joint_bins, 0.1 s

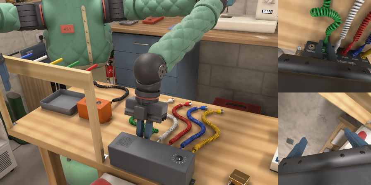R joints 105 43 -92 91 -79 98 -131, 844 -237 226, 0 0 -100, 0 100 0, 110. L joints 101 37 -108 88 -84 63 -171, 923 153 32, 21 -18 -96, 66 75 0, 12. Torso joints 589. Camera 1495 35 502, -86 17 -47, 22 97 -5

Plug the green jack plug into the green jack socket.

128 128 128 128 128 128 128 255 128 128 128 128 128 128 128 55 128
